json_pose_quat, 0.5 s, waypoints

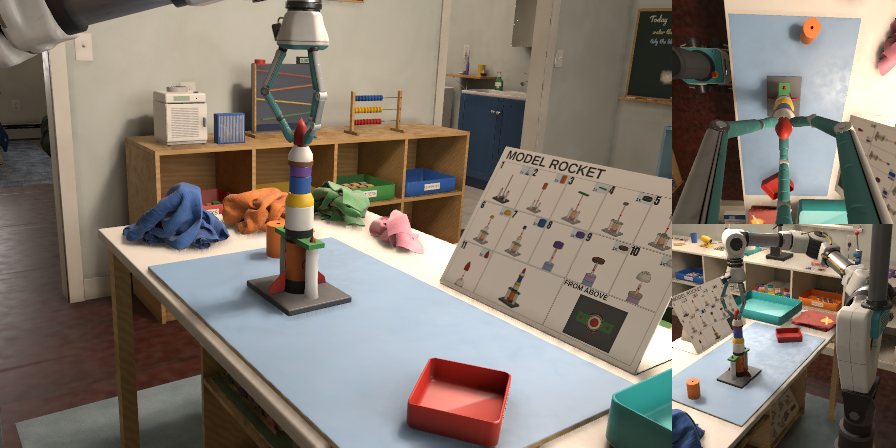R 568 -140 297, 0 0 -100, 87 -48 0, 20, tips 0 -16 198, 13 8 198, -14 8 199. Camera -2 -1073 456, 55 79 -27, 83 -56 4
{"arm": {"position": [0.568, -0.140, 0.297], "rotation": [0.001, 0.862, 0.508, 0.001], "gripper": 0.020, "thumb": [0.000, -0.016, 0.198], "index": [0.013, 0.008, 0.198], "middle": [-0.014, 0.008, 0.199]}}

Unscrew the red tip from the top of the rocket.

{"arm": {"rotation": [0.000, 0.460, 0.888, 0.001], "gripper": 0.005, "thumb": [0.000, -0.002, 0.194], "index": [-0.003, -0.005, 0.191], "middle": [0.004, -0.002, 0.192]}}
